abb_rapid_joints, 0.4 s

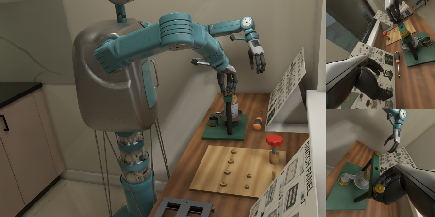R joints 119 35 -124 116 74 -31 39, 455 -69 211, -1 0 -100, 62 78 0, 22, tips 12 28 124, 24 63 125, 7 66 125. L joints 80 32 -63 51 99 -76 -59, 615 233 203, 0 0 -100, -33 94 0, 58, tips 15 -10 125, 24 -83 125, 7 -83 126. Torso joints 339. Base. Camera 380 -1303 680, -14 91 -39, 99 10 -12
T_ROB_R: MoveAbsJ [118.8,34.8,-124.4,115.8,74.5,-31.2,39.4], vmax, fine, tool0;
T_ROB_R: g_MoveTo 21.5;
T_ROB_R: Set_thumb [11.8,28.0,123.7];
T_ROB_R: Set_index [24.3,62.7,124.8];
T_ROB_R: Set_middle [6.7,66.4,124.9];
T_ROB_L: MoveAbsJ [80.4,32.4,-62.7,51.1,99.1,-75.5,-58.5], vmax, fine, tool0;
T_ROB_L: g_MoveTo 57.7;
T_ROB_L: Set_thumb [15.4,-10.2,124.6];
T_ROB_L: Set_index [23.8,-82.7,125.2];
T_ROB_L: Set_middle [6.6,-82.9,125.6];
Set_torso [338.9];
Set_base [0.0,0.0,0.0];

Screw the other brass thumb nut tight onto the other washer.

T_ROB_R: MoveAbsJ [115.4,32.0,-118.6,121.7,54.6,-53.5,81.4], vmax, fine, tool0;
T_ROB_R: g_MoveTo 6.1;
T_ROB_R: Set_thumb [20.0,56.5,113.3];
T_ROB_R: Set_index [21.9,51.5,120.9];
T_ROB_R: Set_middle [5.5,52.7,119.4];
T_ROB_L: MoveAbsJ [80.4,32.3,-62.8,51.0,99.1,-75.5,-58.5], vmax, fine, tool0;
T_ROB_L: g_MoveTo 58.1;
T_ROB_L: Set_thumb [15.2,-9.9,124.6];
T_ROB_L: Set_index [23.7,-82.3,125.2];
T_ROB_L: Set_middle [6.5,-83.1,125.7];
Set_base [-0.1,0.0,0.0];
